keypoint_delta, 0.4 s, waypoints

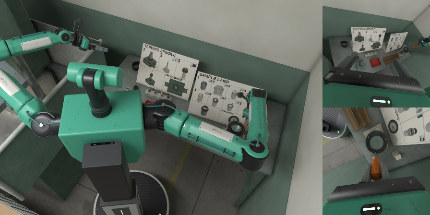R 472 1195 778, 3 100 -3, 63 0 78, 25. L -334 937 1099, 76 58 31, 53 -27 -80, 110. Base. Camera 2283, -1 81 59, 100 1 0

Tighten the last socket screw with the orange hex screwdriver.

R498500496533500523469500492 L500501499500499501500499501 B500500500
